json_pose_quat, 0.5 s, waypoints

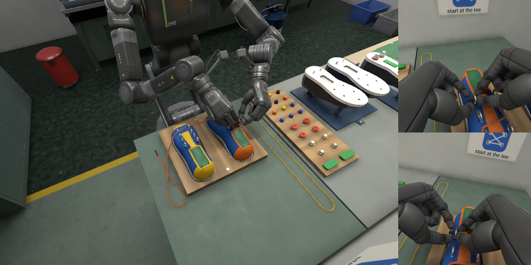R 597 -37 109, 26 46 -85, 96 -18 20, 0, tips 14 39 124, 16 54 126, 7 44 65, -10 41 59, -22 40 53. L 600 -9 103, 10 -62 -78, -99 -3 -11, 3, tips 15 -33 124, 16 -60 125, 6 -43 74, -10 -41 66, -21 -39 59. Base. Camera 927 -317 604, -56 24 -80, 45 89 -4
{"right": {"position": [0.597, -0.037, 0.109], "rotation": [0.091, -0.722, -0.634, -0.261], "gripper": 0.000, "thumb": [0.014, 0.039, 0.124], "index": [0.016, 0.054, 0.126], "middle": [0.007, 0.044, 0.065], "ring": [-0.010, 0.041, 0.059], "little": [-0.022, 0.040, 0.053]}, "left": {"position": [0.600, -0.009, 0.103], "rotation": [0.191, 0.662, -0.671, 0.273], "gripper": 0.003, "thumb": [0.015, -0.033, 0.124], "index": [0.016, -0.060, 0.125], "middle": [0.006, -0.043, 0.074], "ring": [-0.010, -0.041, 0.066], "little": [-0.021, -0.039, 0.059]}, "base": [0.000, 0.000, 0.000]}

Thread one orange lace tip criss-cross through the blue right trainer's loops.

{"right": {"thumb": [0.016, 0.047, 0.122], "index": [0.018, 0.046, 0.123], "little": [-0.021, 0.040, 0.054]}, "left": {"position": [0.601, -0.012, 0.101], "gripper": 0.000, "thumb": [0.015, -0.037, 0.124], "index": [0.016, -0.055, 0.125], "ring": [-0.010, -0.041, 0.065]}}
